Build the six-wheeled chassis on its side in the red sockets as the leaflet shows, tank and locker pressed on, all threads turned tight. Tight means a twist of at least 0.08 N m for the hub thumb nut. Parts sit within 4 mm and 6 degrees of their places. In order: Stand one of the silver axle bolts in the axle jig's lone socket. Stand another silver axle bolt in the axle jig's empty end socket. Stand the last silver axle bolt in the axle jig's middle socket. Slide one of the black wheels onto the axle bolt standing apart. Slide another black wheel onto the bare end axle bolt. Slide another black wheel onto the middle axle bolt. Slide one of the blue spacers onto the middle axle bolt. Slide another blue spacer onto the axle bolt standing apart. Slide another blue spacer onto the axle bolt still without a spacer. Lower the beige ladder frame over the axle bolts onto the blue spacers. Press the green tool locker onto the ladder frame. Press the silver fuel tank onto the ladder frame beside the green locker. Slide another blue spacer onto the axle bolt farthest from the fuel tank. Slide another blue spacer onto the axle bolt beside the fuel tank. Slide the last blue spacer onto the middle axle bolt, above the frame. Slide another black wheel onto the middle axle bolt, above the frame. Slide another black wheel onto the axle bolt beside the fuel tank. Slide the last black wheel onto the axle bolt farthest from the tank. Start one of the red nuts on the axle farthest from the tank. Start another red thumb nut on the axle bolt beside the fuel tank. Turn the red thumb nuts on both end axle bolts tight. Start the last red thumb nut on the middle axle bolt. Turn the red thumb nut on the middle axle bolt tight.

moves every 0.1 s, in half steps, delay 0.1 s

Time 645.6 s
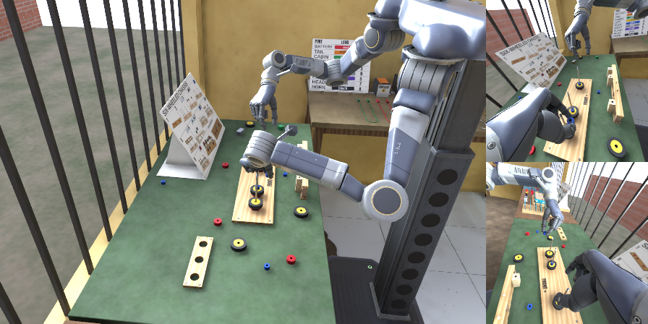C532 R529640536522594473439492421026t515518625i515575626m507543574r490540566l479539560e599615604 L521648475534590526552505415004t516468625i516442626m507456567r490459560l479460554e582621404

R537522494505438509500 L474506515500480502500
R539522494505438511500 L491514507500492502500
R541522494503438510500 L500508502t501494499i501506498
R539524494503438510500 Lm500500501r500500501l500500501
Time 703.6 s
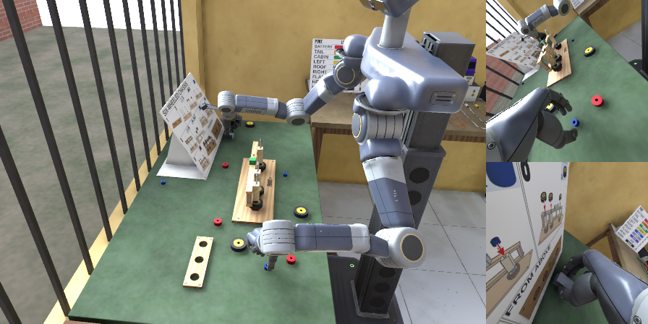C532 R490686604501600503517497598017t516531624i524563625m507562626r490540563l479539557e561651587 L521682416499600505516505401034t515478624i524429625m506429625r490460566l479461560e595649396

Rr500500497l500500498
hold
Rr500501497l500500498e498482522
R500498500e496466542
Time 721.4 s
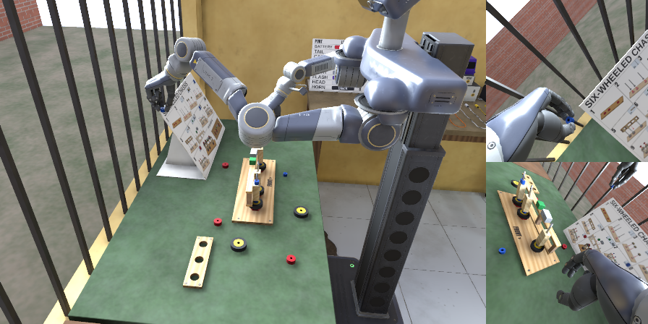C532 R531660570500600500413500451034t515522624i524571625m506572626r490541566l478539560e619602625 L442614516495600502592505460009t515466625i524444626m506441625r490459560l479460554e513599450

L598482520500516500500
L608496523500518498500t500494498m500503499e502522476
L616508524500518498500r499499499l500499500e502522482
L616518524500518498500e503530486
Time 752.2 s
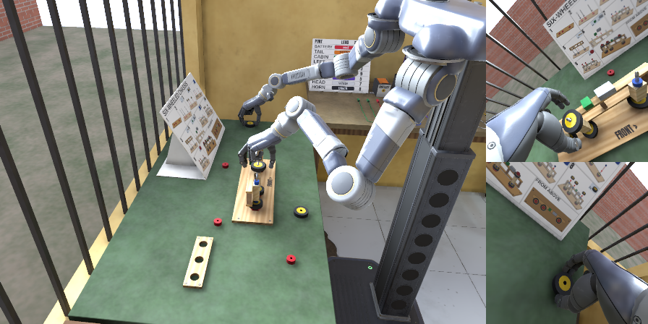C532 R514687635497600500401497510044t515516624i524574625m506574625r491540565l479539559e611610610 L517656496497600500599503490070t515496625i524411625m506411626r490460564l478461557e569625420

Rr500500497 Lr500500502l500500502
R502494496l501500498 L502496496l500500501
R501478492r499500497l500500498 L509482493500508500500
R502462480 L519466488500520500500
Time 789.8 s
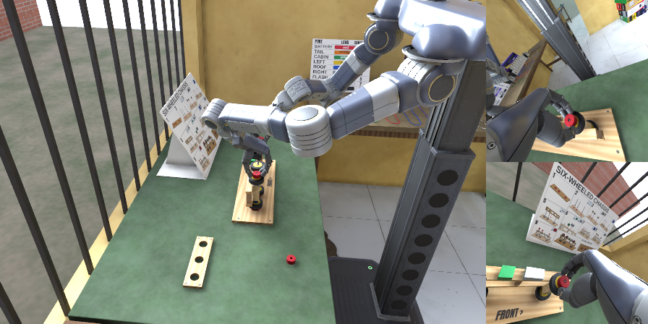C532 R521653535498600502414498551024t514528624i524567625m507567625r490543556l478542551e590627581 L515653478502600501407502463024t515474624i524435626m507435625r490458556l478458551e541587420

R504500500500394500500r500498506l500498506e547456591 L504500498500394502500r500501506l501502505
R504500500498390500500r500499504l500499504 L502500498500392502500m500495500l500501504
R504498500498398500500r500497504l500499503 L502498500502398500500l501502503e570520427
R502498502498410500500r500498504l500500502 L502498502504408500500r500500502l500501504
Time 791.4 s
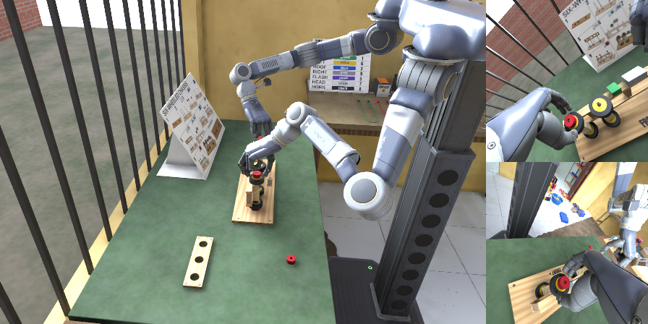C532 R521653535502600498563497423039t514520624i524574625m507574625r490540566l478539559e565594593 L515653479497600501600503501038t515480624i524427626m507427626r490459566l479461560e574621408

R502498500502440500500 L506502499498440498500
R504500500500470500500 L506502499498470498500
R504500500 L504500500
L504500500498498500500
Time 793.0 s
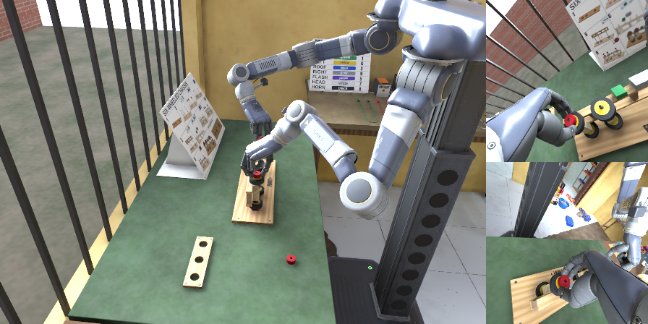C532 R521653536501600498554498416019t514530624i524565625m506564625r490540563l479539556e568594596 L515653479497600500600503490019t516472624i524438625m506438625r490459563l479461557e574619405

R502498500498594502500r500500497l500500498 L502500498500596498500l500500498
R500498500498582502500e567514537 L500500498502582500500r500500497l500500498
R502498500500576502500r500501497l500501498 L500500498502576500500
R504498498500574500500 L500500498502574498500i498507498r500499497l500499498
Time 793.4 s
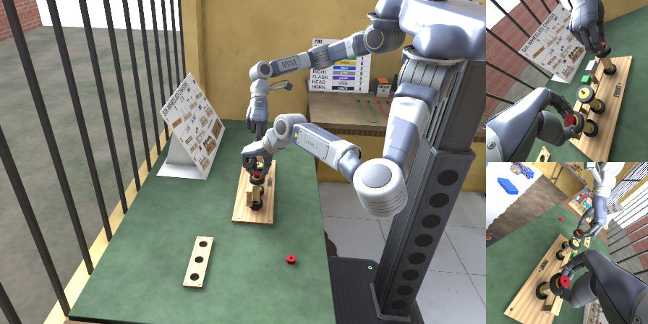C532 R521653536500600498484498401019t514530624i524565625m506564625r491540559l479539554e585599607 L516653478498600501567502426019t515472624i525438625m506438625r490459560l479461554e572600390

R504498498498574500500e546530505 L500500498500572498500
R502498498500574500500r499501499l500501499e543546490 L500500500502574500500
R502498498500578500500 L500500502502580500500t500487496r499499498l500499499
R502498498500582500500 L500500502500584498500
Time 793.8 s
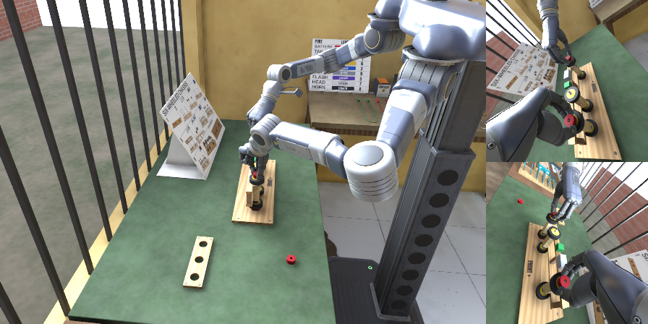C532 R522653536499600498433498426019t514530624i524564625m506564625r490541557l479540552e596605609 L516653478499600502517502402019t515472624i524438626m506438625r490459557l479460552e565592390

R502498498500590500500r500501499l500501499 L502500500500590498500
R500498500502602502500 L502500500500600500500
R500498500502608500500 L502500500500608500500e424478591
R502498500502610500500 L502500502500610500500
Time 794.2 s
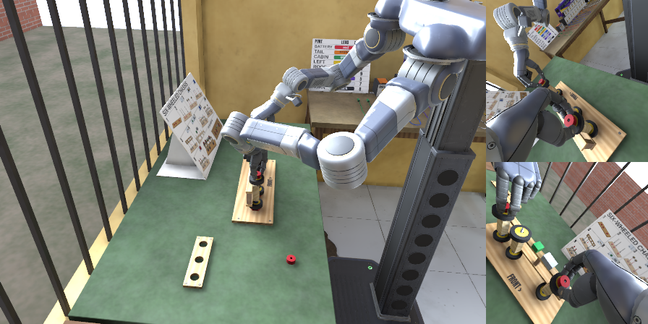C532 R522653535497600499401497486019t514530624i524565625m506564625r490542556l478542551e600620597 L516653478501600502450502414019t515472624i524438626m506438625r490458556l478459551e553593403

R504500500502600500500e442528416 L500500502498598500500e442470595
R504500500502580500500 L502498500498578500500
R504500500502552498500 L502498500498550500500
R506500499502522498500 L502498500500522500500
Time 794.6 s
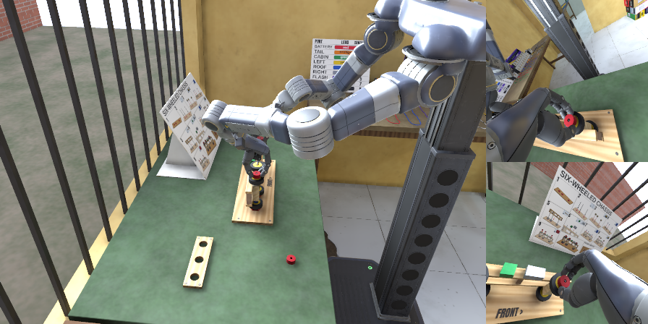C532 R521653535497600501417497556019t514530624i524565625m506564625r490542556l478542551e590628579 L515653478503600501405503470019t515471624i524438626m506438625r490458556l478459551e541587422

hold
hold
hold
R502498500500500500500
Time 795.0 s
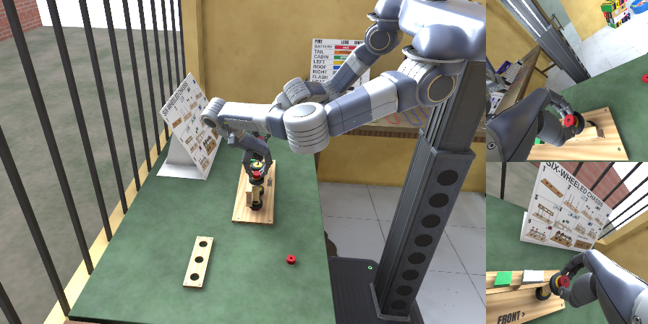C532 R522653535498600502423497564019t514530624i524565625m506564625r490542556l478542551e588628577 L515653478503600501402503479019t515471624i524438626m506438625r490458556l478459551e540587425

Rt501506498i499497499m500497499 Lt499494499i499504499m500503499
Rt499500500i500499500m500499500 L504498500500500502500t500501500i500501500m500501500
R502496500500486500500t500499500i500501500m500502500 L504496500500486502500t500501500i500498500m500498500
R502496502500462500500t500498500i500503500m500503500e521496532 L502498500500462500500t500502500i500497500m500497500e511504471
R502498502500434500500t500497500i500504500m500504500 L502500498500434500500t500503500i500496500m500496500
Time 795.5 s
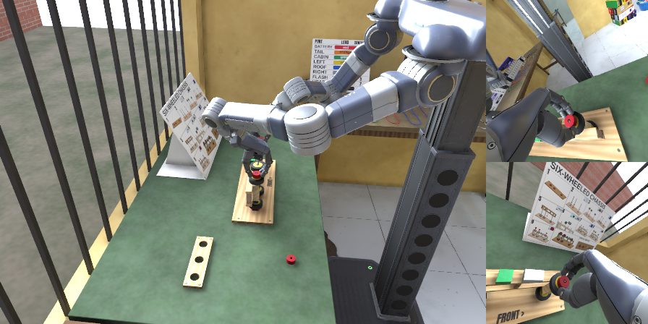C532 R521653535498600502418497557022t514528624i524566625m506565625r490542556l478542551e589628578 L515653478502600501404502471023t515474624i524437626m506436626r490458556l478459551e540587423

R502498500500408500500t500492500i500507500m500507500r500499502l500499501e553480574 L504498498500408502500t500507500i500490500m500492500r500501502l500500502
R504498500500394500500t501493500m500506500r500497503l501497503 L504498498500394502500t500505500m500492500r501503503l500501504
R504500500500392500500r500499506l501498505e531438594 L502498498502392500500r500501506l500501503e570524411
R504500500500396500500m500502500r500499504 L502498500502396500500r500500504l501502503
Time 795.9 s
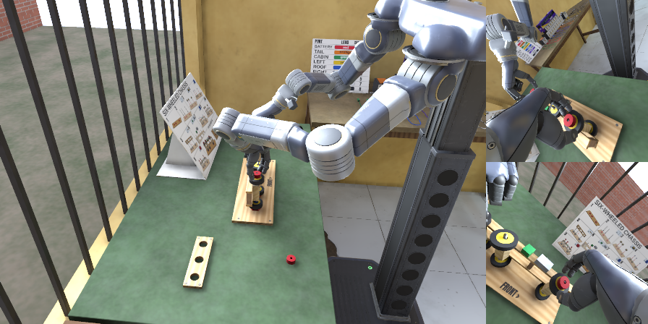C532 R522653535498600501401498490036t515521624i524573625m506572625r490540559l478539553e599624593 L516653478501600501447501415037t515479624i524427626m506428626r490460559l478460554e550592407

R502500502498404500500r500500503l500500502 L502500500502404500500r500501503l501501503e563508436
R500498502498412500500r500500502l500500502 L502500500502412500500r500500502l501501503
R500498502498420500500r500500502 L502498500500418502500r500500502
R500496500498424500500r500500502l500500502 L504500500500424502500r500500502l500500502e538512478
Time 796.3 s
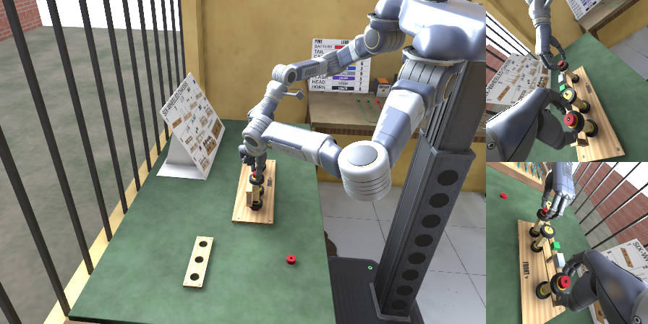C532 R522653536498600500432499427038t515520624i524573625m506574625r490540563l478539557e596607609 L515653478500600502516502401039t515480624i524426626m506426626r490460563l479461558e564593392

R498496500498426500500r500500502e459484490 L506500501502428500500r500500502e537534492
R500498498498426500500r500500502l500500502 L504500500502426500500
R502500498498424500500 L502500500500426500500
R500500500500420500500 L500498502500422500500
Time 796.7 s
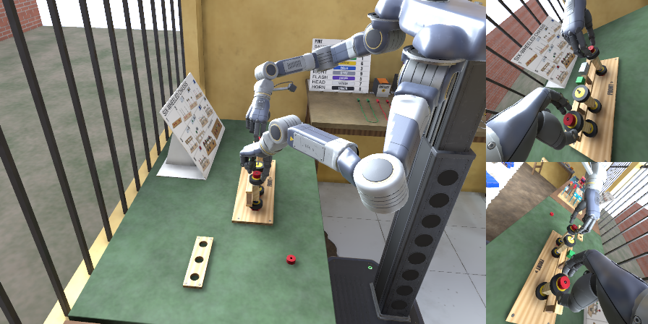C532 R522653535500600498483498402038t515520624i524573625m506574625r490540565l478539559e588601608 L516653478498600502566502425039t515480624i524426626m506426626r490460565l478461559e572599389

R500500500502408500500e416470455 L500498500498408502500
R502500500500396500500 L500500500498394502500
R502498500500392500500e407462426 L500500500500388500500
R502498498500396500500 L502500498498394500500
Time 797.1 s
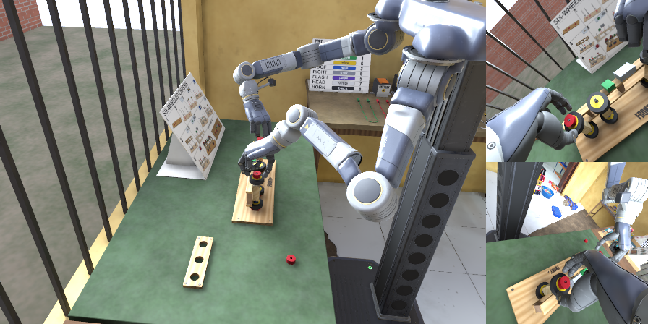C532 R522653536501600498553497415038t515520624i524573625m506574625r490540566l478539559e571596598 L516653479497600501599503489039t515480624i524426626m506426626r490460565l478461559e575616401

R500498498502414500500 L504502498496412500500e465528591
R502500500502438500500 L506502499498436500500
R504500500502468500500 L506500499498466500500
R502500500502490500500
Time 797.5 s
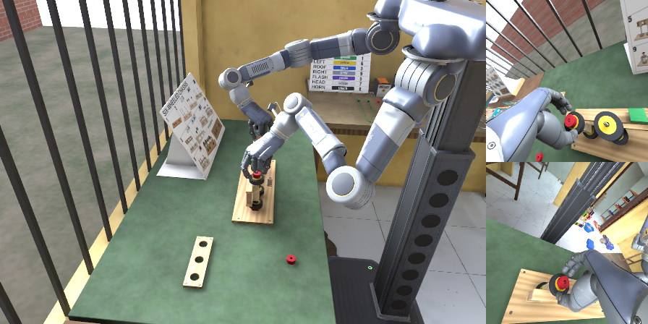C532 R521653535503600499591497458038t515520624i524573625m506574625r490540566l478539559e557590584 L516653478497600500589503546039t515480624i524426626m506426626r490460565l478461559e570625420

L502500500
hold
R502498500t500504500i500495500m500495500 Lt500495500i500506500m500506500
Rt500511500i500488500m500488500 L502498500t500488500i500513500m500513500
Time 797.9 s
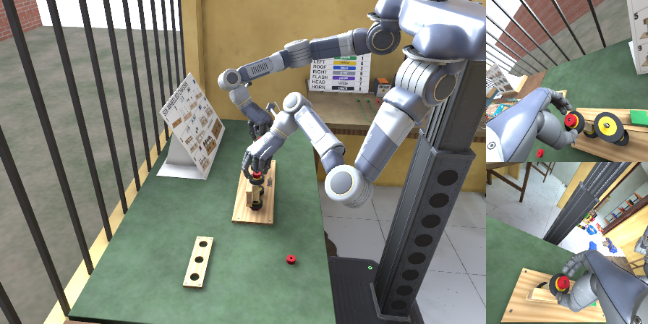C532 R521653535503600499592497460038t515520624i524573625m506573625r490540566l478539559e556590582 L516653478497600499588503547038t515480624i524426626m506426626r490460565l478461559e569625422

R504496500t500511500i500488500m500488500 L502496500
R504498500t500501500i500499500m500499500l501500500 L502498500t500496499i499503499m500502499
R502500500500506500500t501505499i499499499m500500499r500500499l501500499 L502502500500506500500t501492498i499503498m500502498r500499498l501499498
R502500500500528500500t501511497i499497498m500497498r500500497l501500497e514506520 L502502498500528500500t502487496i499505498m500505497r500500497
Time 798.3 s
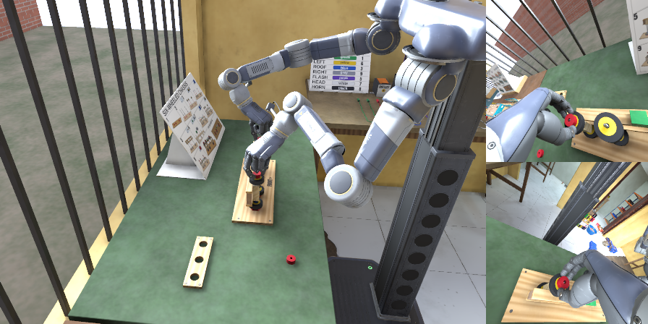C532 R521653536503600499591497459023t515527624i524565626m506565625r490540566l479539559e557590583 L516653479497600498588503547022t515472624i524436626m506435626r490460565l478461559e569625422

R504500500500556502500t501512497i499494498m500495498 L502500498500556500500t501488497i499507498r500500497l501500497e520488444
R504500500500582502500t501510498m500495499r500500497l501500497 L502498498500582500500m500506498r500500497l500500498
R504500500498600500500t501507498i500495499r500500497e573532574 L504498500500602500500t500489497i499508498r500500497l500500498e530454401
R502498500498608500500r500500497l500500498 L504500500500610500500i499507498r500500497l500500498
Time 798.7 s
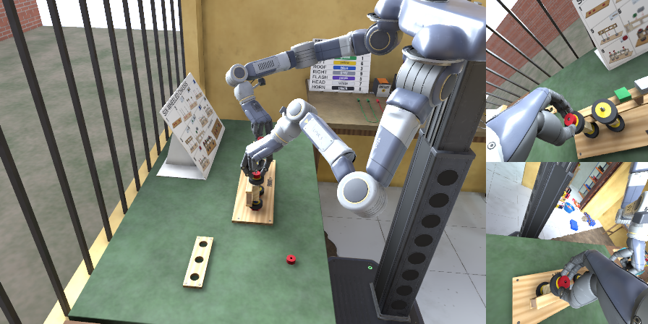C532 R522653536501600499561498421020t514530624i523564625m506564625r490540562l479539556e564594592 L516653479497600499600503499019t516470624i524436625m506436625r490460562l479461556e573622410

R502500500500606500500t502509497i499495499m500495498r500500497l500500498e590532562 L504500498500606498500t500488497r500500497l501499498
R502500500500594502500t502512497i499495499m500495498r500500497l500500498 L502500498502594498500
R502498500500582502500l500501498e567516535 L500500498502582498500r500499498l500499498
R502498500498576502500i499494499r500501498 L500500498502576498500
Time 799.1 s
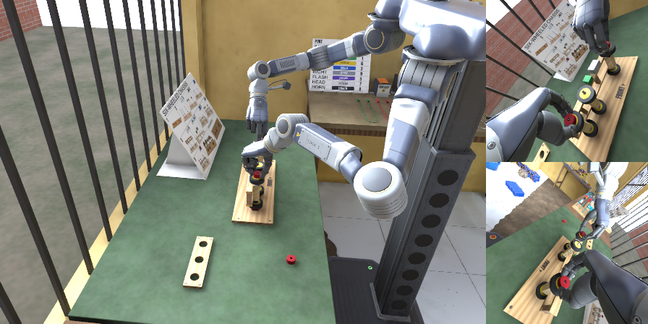C532 R522653536500600498489498401019t515529624i524564625m506564625r491540559l479539553e583600605 L516653478498600501571502430019t515470624i524436625m506437625r490460559l479460554e574605392

R502498500498574500500m500494498l500501499 L500500498502572500500
R504500498500572500500i499494498l500501499 L500500500502572500500r499499499l500499498
R504500498500574500500r499501499 L500498500500574500500
R504500498500576500500 L500498500500578498500
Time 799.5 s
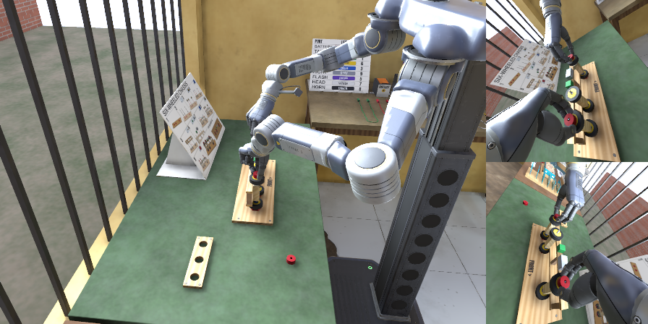C532 R522653536498600498437498422019t515529624i524563625m507564625r491541557l479541552e594603610 L516653478499600501523502403019t515470624i524436625m506437625r490459557l478459551e567593389

R502500498500580500500 L500500502502580498500r500499499
R502498500500588500500t502512497r500502499l500501499 L502500502500588500500
R500498500500600500500 L502500500500600500500e428482575
R500498500502608500500e471570411 L502500500500608500500
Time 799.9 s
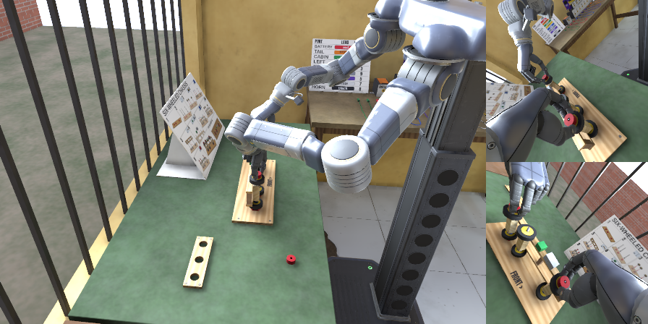C532 R522653535498600499403498476019t515529624i524563625m507564625r490542556l478542551e599614603 L516653478501600502459502409019t515470624i524436625m506437625r490458556l478458551e557594399

R502500500502612500500 L502500500500610500500
R504500500502600500500e443532412 L500498500500598500500e444472595
R506500501502580498500 L502498500498578500500
R504500500502552498500 L504498500498550500500
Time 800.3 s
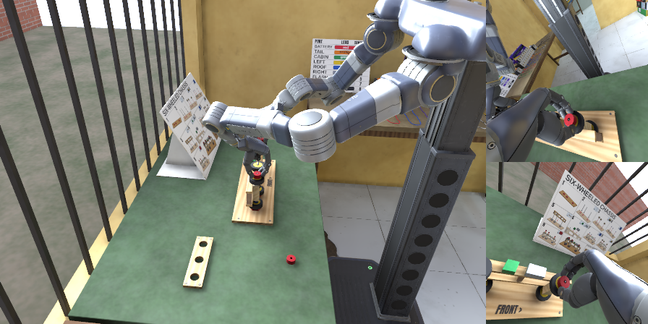C532 R521653535497600501414497551019t515529624i524563625m507564625r490543556l478542551e592627584 L515653478503600501407503464019t515470624i524436625m506437625r490458556l478458551e542588419

R504498498502522500500 L504498500500522500500
hold
R504500500
Lt499488496m500505498r500499500
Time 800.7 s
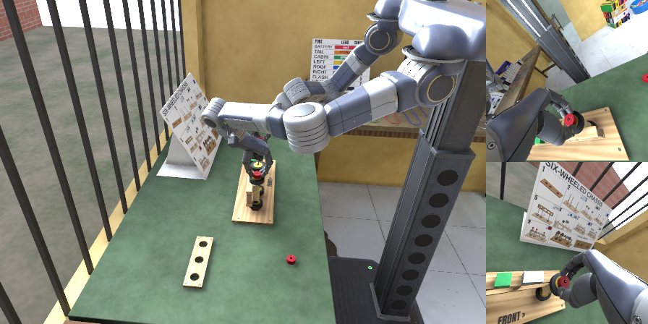C532 R522653535497600502423497564019t515529624i524563625m507564625r490543556l478542551e587627578 L516653478503600501402503479019t515470624i524436625m506437625r490458556l478458551e540587425

Rt503512497
R502498500t503510498i499496499m499495498 Lt499490497i499505499m500504499
Rt501504499i500498499m500498499 Lt500496500i500502500m500502500
R502496500500498498500t499499500i500501500m500501500 L502496500500496502500t501501500i500499500m500499500r500501500
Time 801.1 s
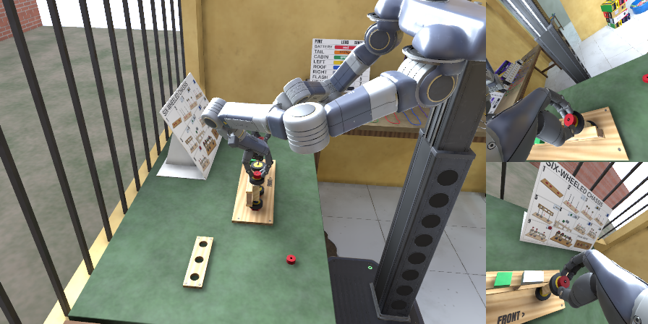C532 R522653535498600502423497564019t515529624i524564625m506564625r490543556l478542551e587627578 L516653478503600501402503479020t514470624i524436625m506436625r490457556l478458551e540587425

R502496500500478498500t499498500i500502500m500502500 L502496500500476502500t501502500i500498500m500498500
R502498500500450500500t499497500i500503500m500503500e530492543 L502498498500452500500t501503500i500497500m500497500e516508459
R504498500500422500500t500496500i500504500m500504500 L504500498500424500500t500504500i500496500m500496500
R504498500500402500500t500493500i500507500m500507500r500499502l500499501e553468586 L504500498500402502500t500507500i500493500m500493500r500501502l500501501e551526413
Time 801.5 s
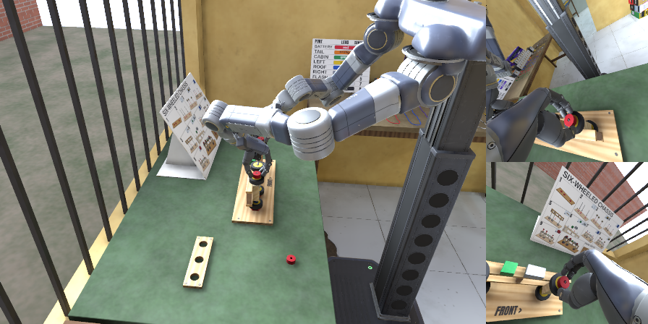C532 R521653535498600502409498541025t515526624i524567625m506567625r490543556l478542551e590627582 L515653478502600501411502454025t515474624i524433625m506433625r490458556l478458551e542588420

R504498500500392500500m500506500r500498506l501498505 L502498498500392502500r500501506l500502505
R504500500498390500500r500499504l500498504 L502498498502392500500m500496500r500500505l500501504e571524415
R502500500498400500500r500499503l501499506 L502498500502400500500r500501503l501501506
R500498502498410500500r500500502 L502500500502410502500r500500502e558506444
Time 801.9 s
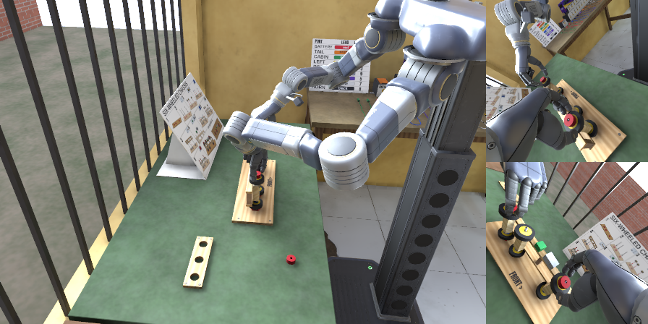C532 R522653535498600500407498462038t515520624i524573625m506573625r490541561l478540555e599616602 L516653478501600501472501404038t515480624i524427625m507427625r490459561l478460555e555593400

R500498502498416500500l501499504 L502500500502416502500r500500502l501501504
R500498502498424500500r500500502l500500502 L504500500500422500500r500500502l500500502
R500498500498426500500r500500502l500500501 L504498500500426500500r500500502l500500501e534516481
R500498500498426500500r500500502 L504498500502428500500r500500502
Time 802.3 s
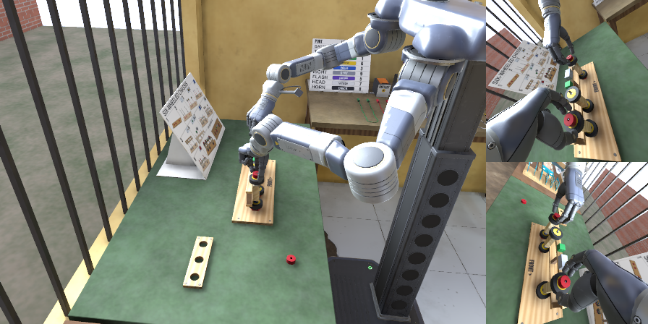C532 R522653536499600499447499415038t515520624i524573625m506573625r490541563l479539559e593600611 L516653478499600501534501406038t515480624i524427625m507427625r490459564l479461559e566593390

R500498500498426500500r500500502 L504500500502426500500e531550507
R500498498498424500500 L502500500500424500500r500501501
R500498498500418500500r500499501 L500498500498418502500
R502500500500404500500 L500500500498404502500
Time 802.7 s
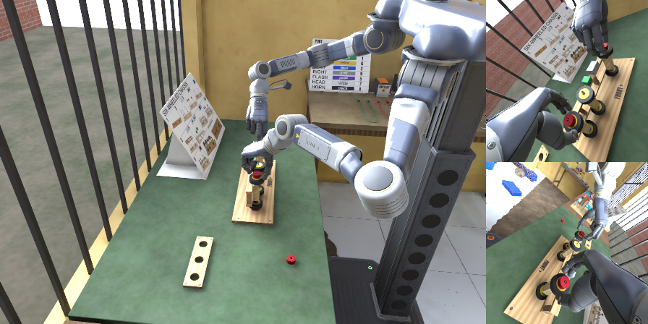C532 R522653536500600498502498400038t515520624i524573625m506573625r490541565l479539559e583598607 L516653479498600502580502440038t515480624i524427625m507427625r490460566l479461559e574604391

R502500500500394500500e408468432 L500500500500392502500
R500500498500392500500 L500500498500388500500e475566606
R500500498502400500500 L502502498498398500500
R502498498502420500500 L504502498496420500500
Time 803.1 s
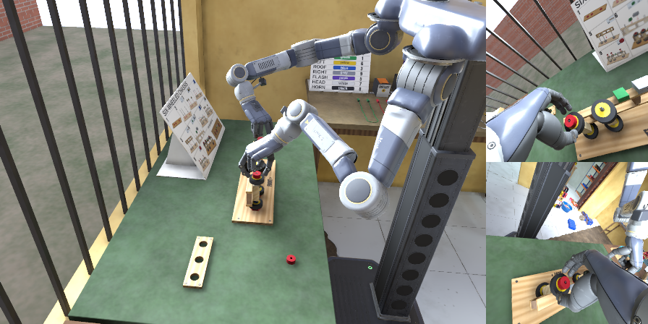C532 R522653536502600498573497432038t515520624i524573625m506573625r490540566l479539559e564592593 L515653479497600501599503515038t515480624i524427625m507427625r490460566l479461559e574621409

R504498500500446500500 L506502499496446500500
R504500500500476500500 L506500501498474500500
R502500500502494500500e491490489
hold
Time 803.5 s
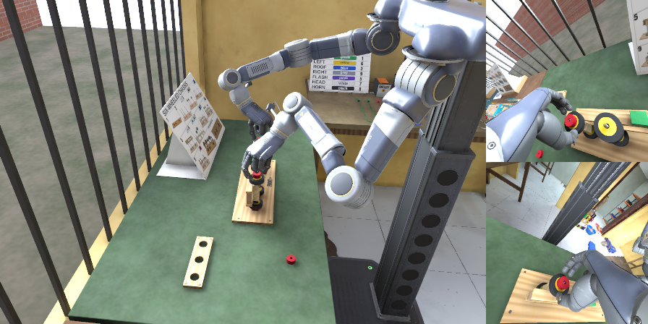C532 R522653535503600499591497460038t515520624i524573625m506573625r490540566l479539559e557589583 L516653479497600499588503547038t515480624i524427625m507427625r490460566l479461559e569625422

hold
hold
R502498500t500507500i500493500m500493500 L502498500t500493500i500508500m500508500
R504496500500500502500t500512500i500489500m500488500 L502496500t500488500i500512500m500512500
Rt500512500i500489500m500489500 L502498498t500489500i500508500m500511500
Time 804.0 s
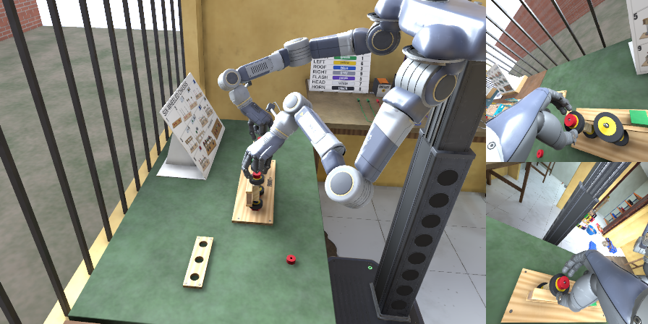C532 R521653535503600499591497460035t515521624i524571625m506572625r490540566l479539559e556588583 L516653479497600498588503547035t515479624i524429626m507428626r490460566l479461559e569625422

R502500500500504500500t501503499i499499499m500498499 L502502498500504500500t500497500i500506500e497494492
R502502500500526500500t501508498i499498499m500498498r500501498l500500498 L502502500500526498500i499502499m500502499e505492472
R502502500500552500500t502513496i499496498m500495497r500500497 L502502500500552498500t501493498i499504499m500503498r500499498l500500498
R502500500500580500500r500500497l501500497 L502502498500580500500t501486496i499505498m499504497r500500497e532478421
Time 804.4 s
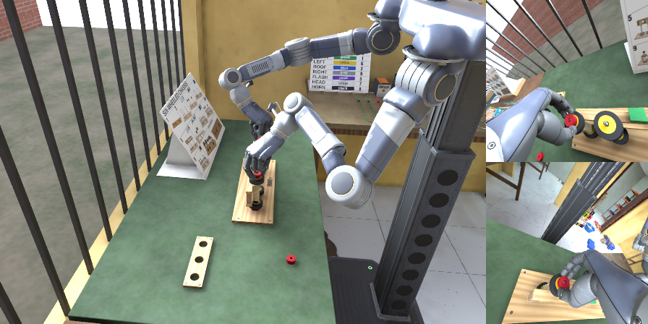C532 R522653536502600499588498452021t515529624i524565625m506565625r490540565l479539559e558589585 L516653479498600499592503539021t515473625i524437626m507437626r490460566l479461559e569624419

R504500500500600502500i499494499m499494498r500500497e573530576 L504500498500600500500i499506498r500500497l501500497
R504500500500608502500t501511497r500500497l501501498 L504500498500608500500t500486496i499508498m500506498r500500497
R504500500498608500500r500500497l500500498e590530566 L504500500500608500500r500500497l501499498e501416410
R502500500498596500500r500500497l500500498 L502500498502596498500t500487497r500500497l500500498
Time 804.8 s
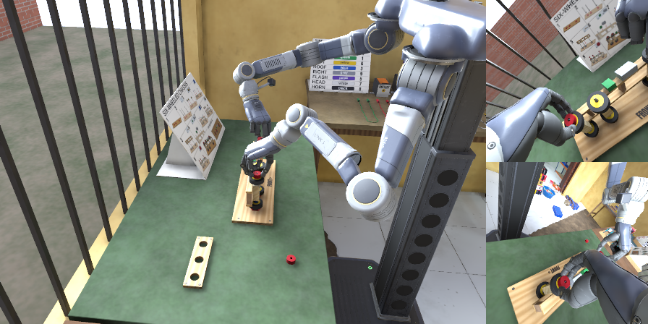C532 R522653536501600499535499406019t515530624i524564625m506564625r490540561l479540556e573596600 L516653479498600500595502470019t516471624i524437625m506437625r490460562l479461556e576616400

R502500500500582502500 L500502498502582498500r500500497l500500498
R502500500500576502500r500501497l500501498e555508530 L500502498502576498500
R502498500500574502500 L500500498500574498500r500499497l500499498
R502500500500572500500 L498500498500572500500
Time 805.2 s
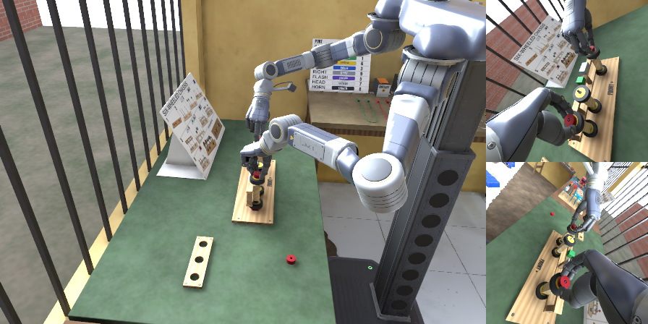C532 R522653536499600498469498405019t514530624i524564625m506564625r490540558l479540553e588599609 L516653478499600501556502417019t515471624i524438626m507438625r491460559l479460554e570596389

R502500498498574500500r499501499l500501499 L498500500502574500500
R504500498500576500500 L500500500502576498500r499499499l500499499
R502500498500576500500 L502500502500578498500
R502500500500582500500r500502499l500501499 L502500500500584500500
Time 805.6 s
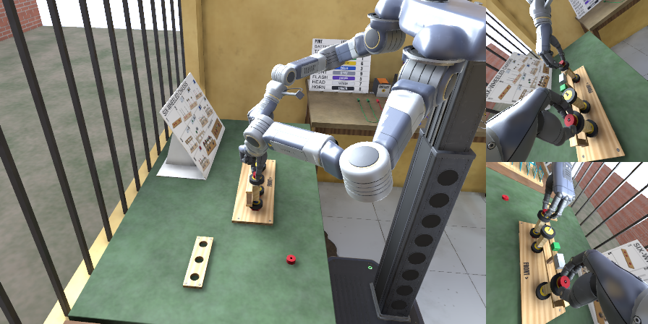C532 R522653535498600499423498436019t514530624i524564625m506564625r490542557l478541552e595602611 L516653478500600502503502400019t515471624i524438626m507437625r490459557l479459552e563594393

R500500500500596500500 L502500500500596500500r500498499l500499499e430484571
R500500500502608500500 L502500500500606500500
R500500502502612500500 L500502502500610500500e427472601
R502500500502604500500 L500500502498602500500
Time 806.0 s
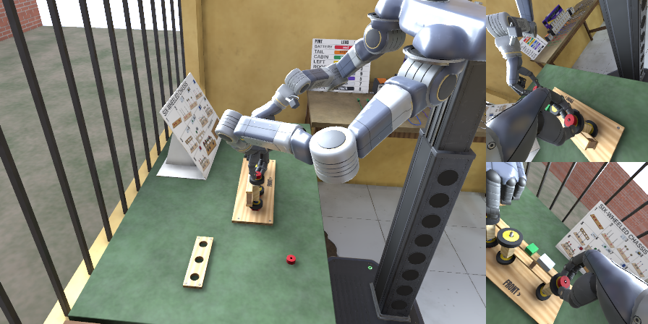C532 R522653535498600499400498503019t514530624i524564625m506564625r490543556l478542551e596620597 L516653478502600502436503423019t515471624i524438626m507437625r490457556l478458551e549592407

R504500500502584500500e447522424 L502500500498582500500
R506500501502558498500 L504500500498556500500
R506500501502528498500 L504500500498528502500
L502500500500508502500
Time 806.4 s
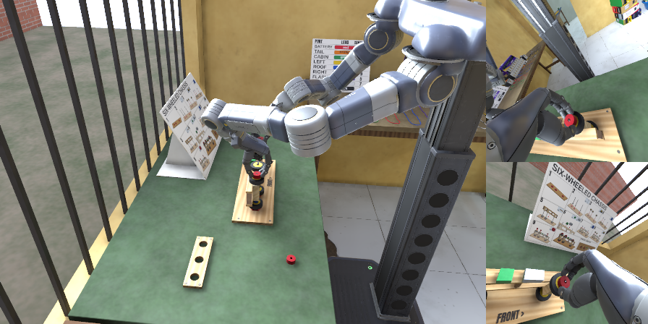C532 R521653535498600501421497562019t514530624i524564625m506564625r490543556l478542551e587626580 L516653478503600500403503476019t515471624i524438626m507437625r490457556l478458551e540587424

hold
hold
hold
R502498500t501510498m500495499 L502498500t500488497i499506498m500504499
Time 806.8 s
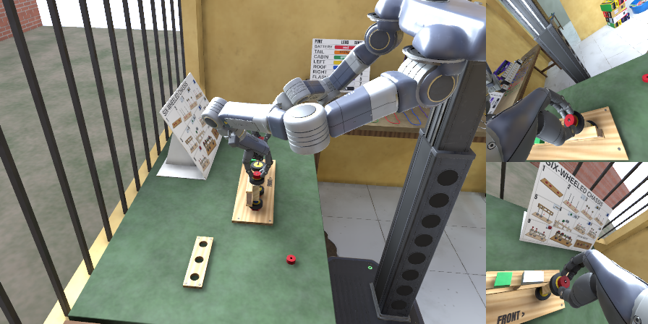C532 R522653535498600502423497564019t514530624i524564625m506564625r490543556l478542551e586626579 L516653478502600500402502479019t515471624i524438626m507437625r490457556l478458551e540587425

R502496500500496500500t500504499i500498499m500498499 L502498500500496500500t500495499i499503500m500502500
R502496500500474500500t500499500i500501500m500501500 L502498498500474500500t500501500i500499500m500499500e506500481
R502498500500448500500t500498500i500502500m500502500 L504498498500448500500t500502500i500498500m500498500
R502498500500422500500t500497500i500503500m500503500e545480569 L504500498500420502500t501503500i500497500m500497500
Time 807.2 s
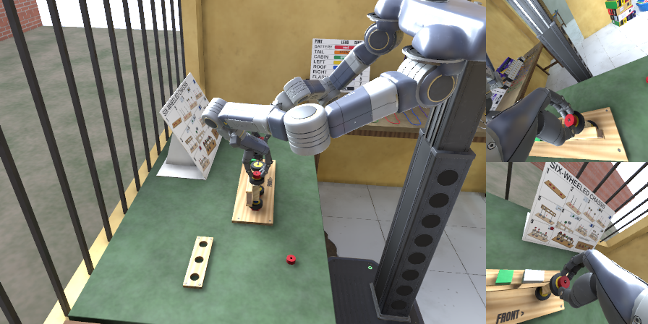C532 R522653535498600502418497557021t514529624i524564625m506565625r490543556l478542551e587626581 L516653479503600500404503471021t514472625i524437626m507436626r490457556l478458551e540587423

R502498500500400500500t500497500i500504500m500504500 L504500498500400502500t501504500i500496500m500496500
R504498500500392500500t500494500i500507500m500506500r500498504l501498502e540440597 L502498498502392500500t500507500i500491500m500492500r500502504l501502502e566526408
R504500500500392500500t501494500m500505500r500499503l500499502 L502498500502392500500t500505500r500501503l500501502
R502500500498402500500i500504500r500498507l500499504 L502498500500402500500r500502507l500501504e565514432
